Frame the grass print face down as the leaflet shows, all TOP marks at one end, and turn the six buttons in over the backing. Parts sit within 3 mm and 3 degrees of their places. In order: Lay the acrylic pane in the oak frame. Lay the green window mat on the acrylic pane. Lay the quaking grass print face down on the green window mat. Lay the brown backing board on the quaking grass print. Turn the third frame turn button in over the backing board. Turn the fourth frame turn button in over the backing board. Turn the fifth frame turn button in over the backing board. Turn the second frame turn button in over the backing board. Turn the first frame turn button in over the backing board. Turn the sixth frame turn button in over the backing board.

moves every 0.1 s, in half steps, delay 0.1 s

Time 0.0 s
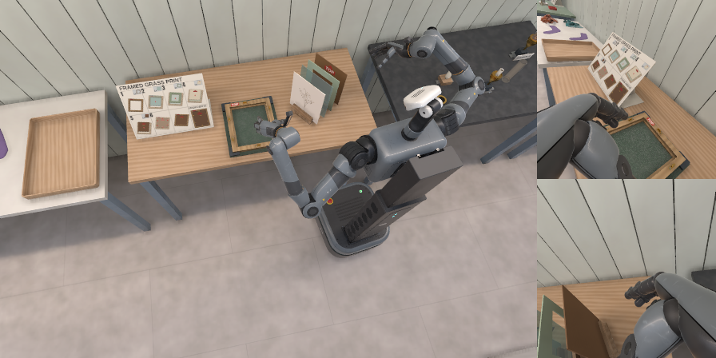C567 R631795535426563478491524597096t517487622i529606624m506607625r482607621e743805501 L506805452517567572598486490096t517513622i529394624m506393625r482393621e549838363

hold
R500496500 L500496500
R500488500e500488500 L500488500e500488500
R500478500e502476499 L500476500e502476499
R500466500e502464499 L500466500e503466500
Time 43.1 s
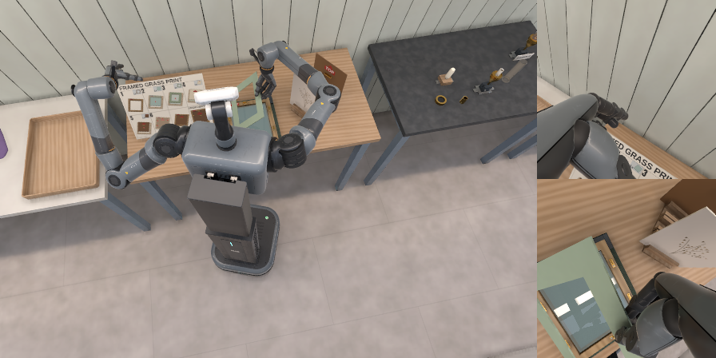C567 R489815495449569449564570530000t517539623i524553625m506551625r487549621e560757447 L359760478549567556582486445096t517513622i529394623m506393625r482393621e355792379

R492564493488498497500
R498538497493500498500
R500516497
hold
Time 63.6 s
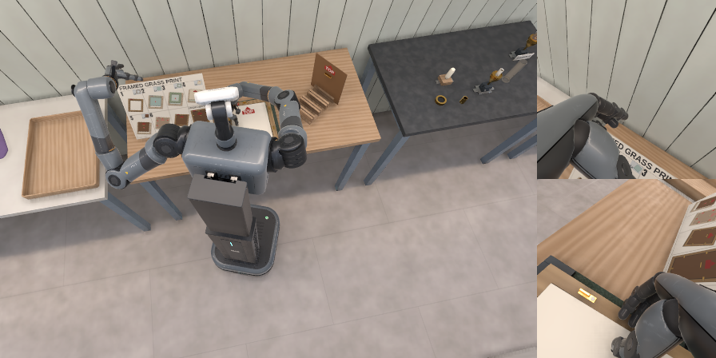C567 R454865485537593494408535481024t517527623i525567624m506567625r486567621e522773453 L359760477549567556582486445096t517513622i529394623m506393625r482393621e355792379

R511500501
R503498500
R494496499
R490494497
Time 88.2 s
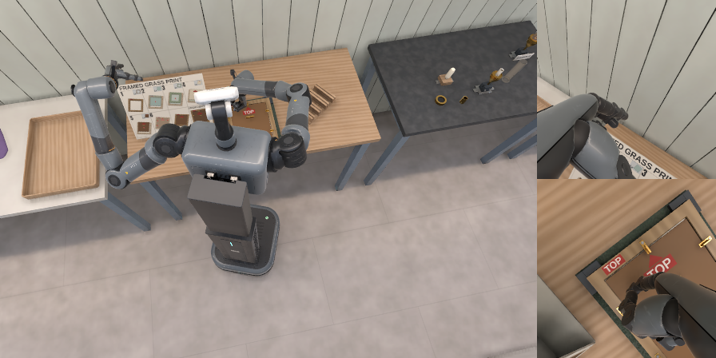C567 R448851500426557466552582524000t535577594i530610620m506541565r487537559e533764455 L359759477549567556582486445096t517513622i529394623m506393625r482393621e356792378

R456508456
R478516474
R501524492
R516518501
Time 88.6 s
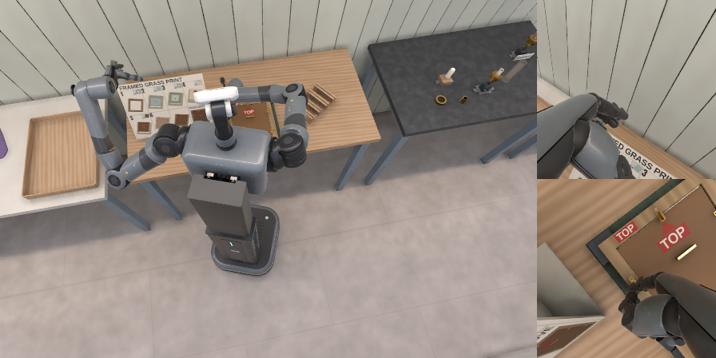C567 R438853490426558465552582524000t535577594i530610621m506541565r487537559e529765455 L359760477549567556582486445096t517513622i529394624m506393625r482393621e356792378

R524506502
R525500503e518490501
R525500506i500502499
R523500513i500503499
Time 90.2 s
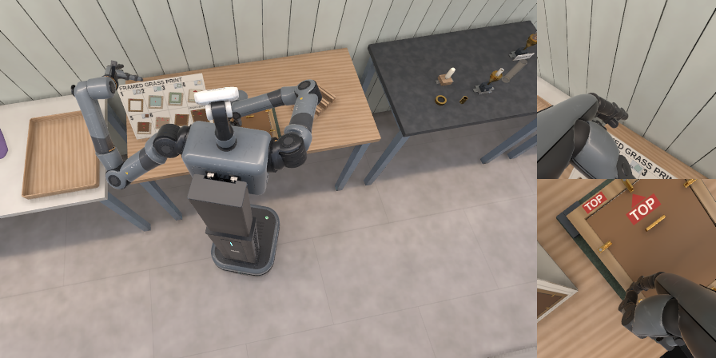C567 R444851467426558466552582524000t535577594i530610620m506541565r487537559e543758454 L359760477549567556582486445096t517513622i529394623m506393625r482393621e356792378

R498500451498498501500e504498499
R499500476
R501500492
hold
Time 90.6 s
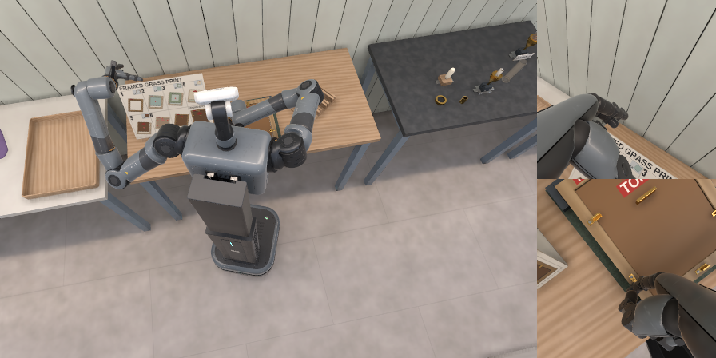C567 R444851458426557465552582525000t535577594i530610620m506541565r487537559e544758454 L359760477549567556582486445096t517513622i529394623m506393625r482393621e355792378

hold
R500512503 L500500500
R499524506
R505524504
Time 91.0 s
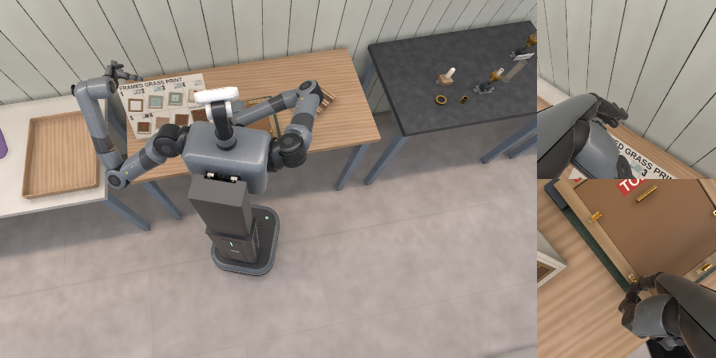C567 R444853459426557465552582524000t535577594i530610620m506541565r487537559e543760454 L359760477549567556582486445096t517513622i529394623m506393625r482393621e355792378

R512518503
R520510503
R523502500
R525500503i500500501
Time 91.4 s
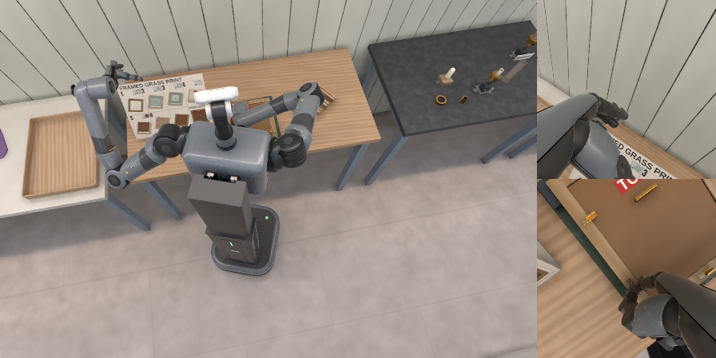C567 R446855459426557465552582525000t535577594i529608621m506541565r487537559e545761453 L359760478549567556582486445096t517513622i529394623m506393625r482393621e355792378

R523502507i500501500
R521502514i500502500 L501500502
R516500518i500503499
R510500520i500504498
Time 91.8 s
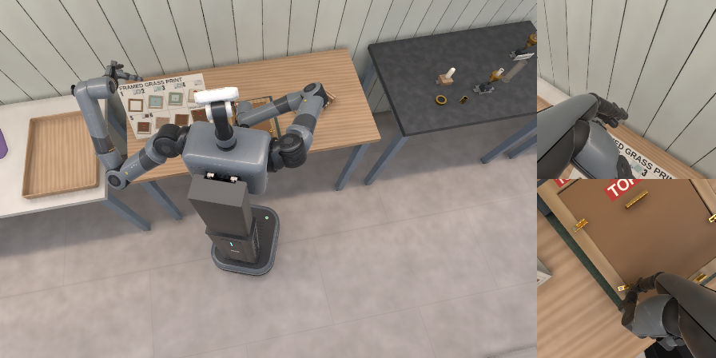C567 R451856461426557465552582524000t535577594i529608622m506541565r487537559e548760452 L359760477549567556582486445096t517513622i529394623m506393625r482393621e355792378

R505498516
R501486504i500504498e500484503
R508474494i501506498 L500500500
R537478479
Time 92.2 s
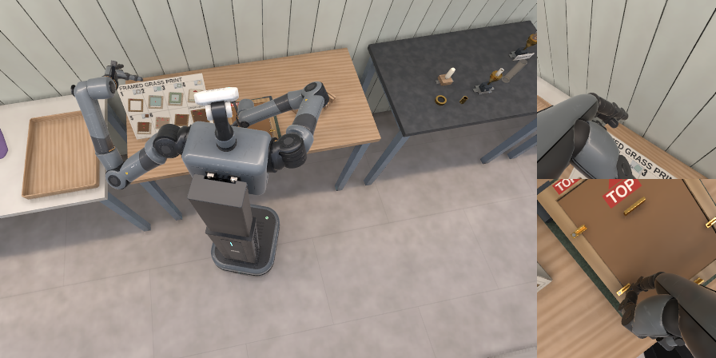C567 R452854462426557465552582524000t535577594i530610620m506541565r487537559e549759452 L359760477549567556582486445096t517513622i529394623m506393625r482393621e355792379

R569486465i500500501
R588494457i500498501
R596498454e575476457
R594500458e572476452
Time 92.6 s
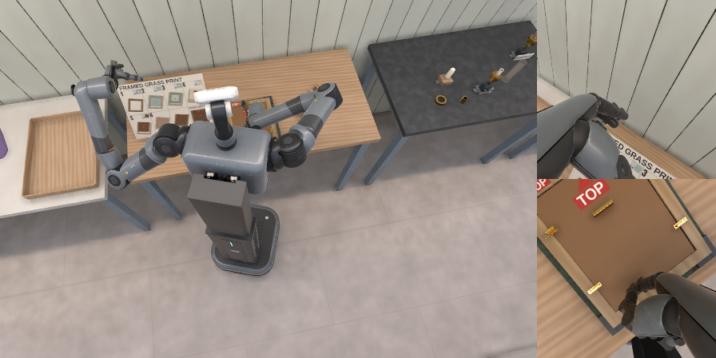C567 R467851455426557465552582524000t535577594i530611621m506541565r487537559e561754447 L359760478549567556582486445096t517513622i529394623m506393625r482393621e356792378

R583502464e563480451
R559514475e543492464
R534522489
R515522503
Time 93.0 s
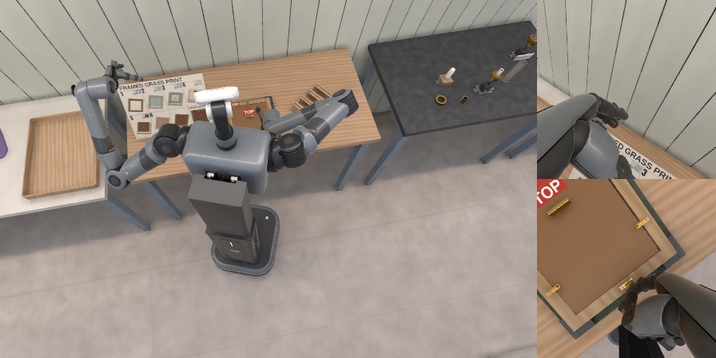C567 R483854448426557465552582525000t535577594i530610621m506541565r487537559e575751436 L359760477549567556582486445096t517513622i529394623m506393625r482393621e355792379

R503512520
R497506525
R494500528
R488500524
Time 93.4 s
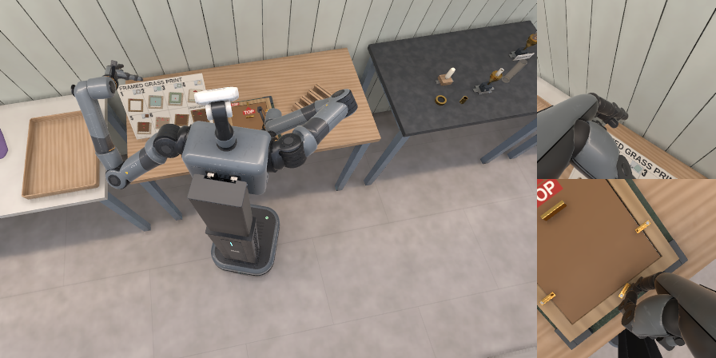C567 R484856452426557465552582524000t535577594i529610621m506541565r487537559e573751438 L359760477549567556582486445096t517513622i529394623m506393625r482393621e355792379

R483500521
R481500515
R480498507
R487500503
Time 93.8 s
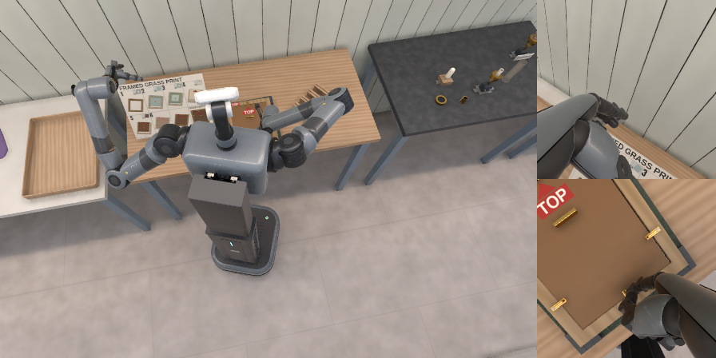C567 R480856455426557465552582524000t535577594i530611620m506541565r487537559e570752440 L359760478549567556582486445096t517513622i529394623m506393625r482393621e355792379

hold
Ri500497501
Ri500496501
R497498500
R504488499i500495501
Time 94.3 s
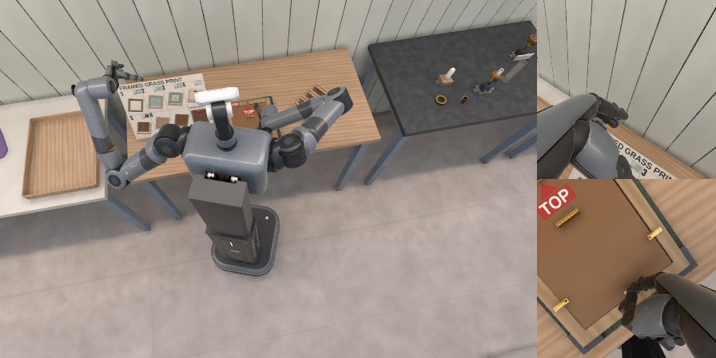C567 R480856456426558465552582524000t535577594i530612619m506541565r487537559e570752441 L359760477549567556582486445096t517513622i529394623m506393625r482393621e355792379

R514478502e510478493
R530466512i500496502e517462487 Le502498499
R545458529i500501501
R557456542i500502500
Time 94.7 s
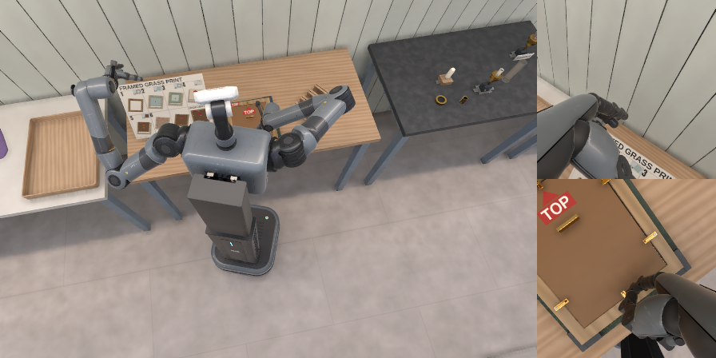C567 R483851457426557465552582524000t535577594i529608621m506541565r487537559e572747439 L359760477549567556582486445096t517513622i529394623m506393625r482393621e356792378

R565458548 L501498502
R569458550500500500500
R568456549 L501500502
R565456548
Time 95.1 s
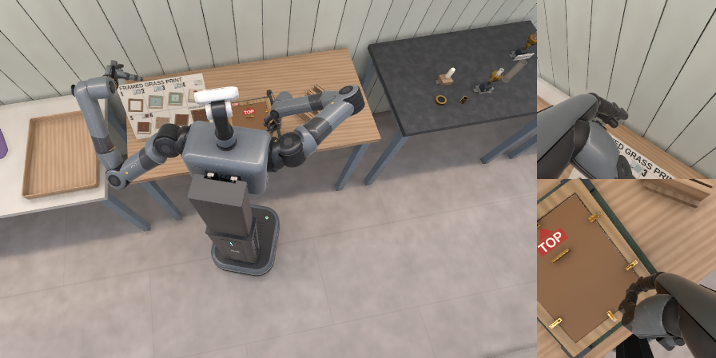C567 R498840468426557466552582524000t535577594i529610621m506541565r487537559e579738430 L359760478549567556582486445096t517513622i529394623m506393625r482393621e355792378

R565458548
R564460547
R559462543
R545472536
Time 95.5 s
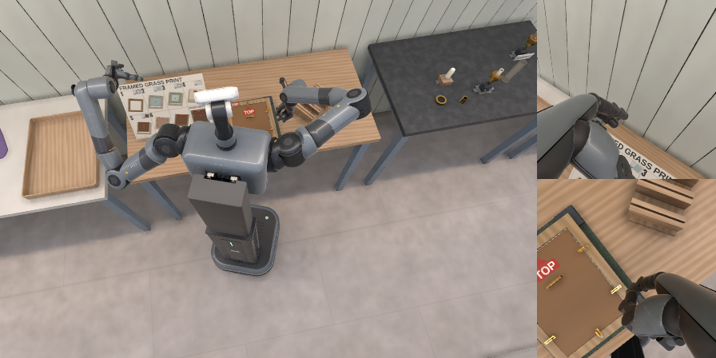C567 R512831477425557466552582525000t535577594i530610621m506541565r487537559e583735425 L359760478549567556582486445096t517513622i529394623m506393625r482393621e355792379

R528480524 L499500498
R514490512
hold
hold
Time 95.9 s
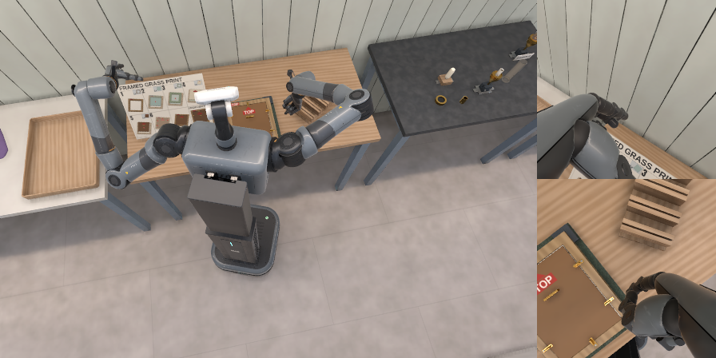C567 R518828482426557465552582525000t535577594i530610621m506541565r487537559e583734424 L359760478549567556582486445096t517513622i529394623m506393625r482393621e356792378

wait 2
Rt500493508m500499504r500500501
Rt497473523i500498501m500500523r501497514
Rt490436531i500496503m500527552r500510545
Rt486424522m500559554r497547560
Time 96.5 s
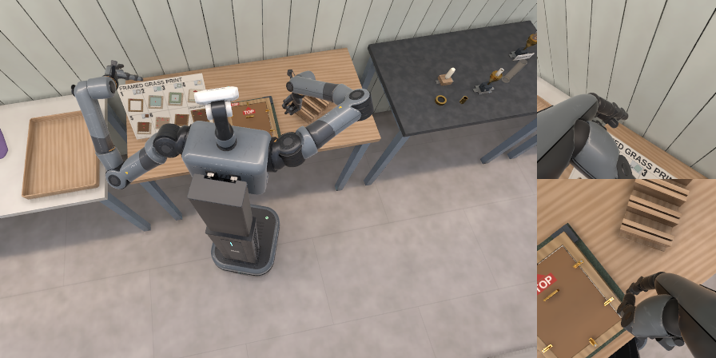C567 R518828482426557465552582525000t535570603i529610621m506539571r487536562e583734424 L359760478549567556582486445096t517513622i529394623m506393625r482393621e356792378

Rt486441508m500558536r495565547
Rt490464496m500539510r495560519
Rt494483496m500520500r497532500
Rm500511499r499514497
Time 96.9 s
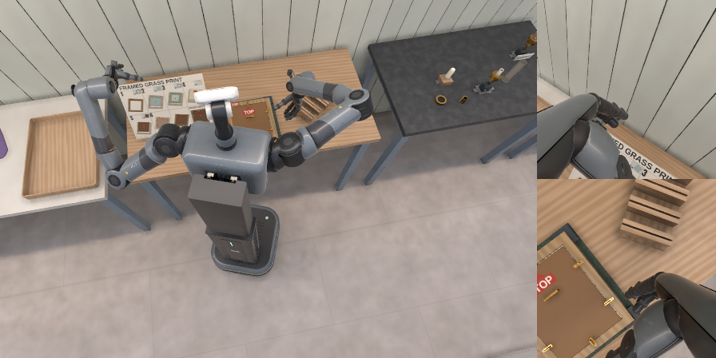C567 R518828482426557465552582525088t520496625i529606623m506596625r483593624e583734424 L359760478549567556582486445096t517513622i529394623m506393625r482393621e356792378

hold
hold
Rt500499500r500501500
hold
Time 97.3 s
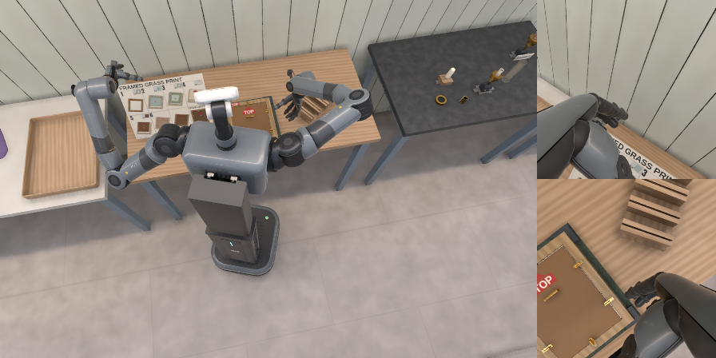C567 R518828482426557465552582525096t517488622i529606624m506607624r482607621e583734424 L359760478549567556582486445096t517513622i529394623m506393625r482393621e356792378

hold
hold
hold
hold
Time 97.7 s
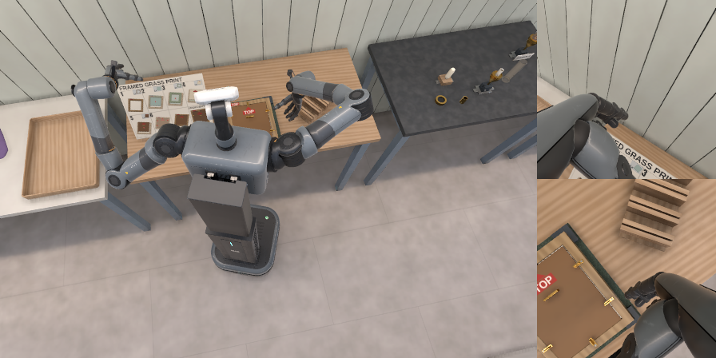C567 R518828482426557465552582525096t517487622i529606624m506607624r482607621e583734424 L359760478549567556582486445096t517513622i529394623m506393625r482393621e356792378

hold
hold
hold
hold
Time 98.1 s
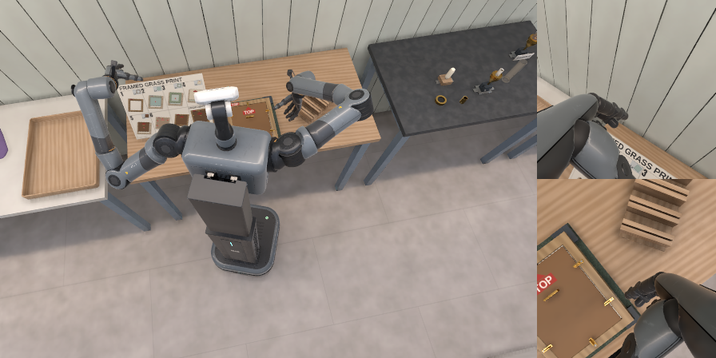C567 R518828482426557465552582525096t517487622i529606624m506607624r482607621e583734424 L359760478549567556582486445096t517513622i529394623m506393625r482393621e356792378

done
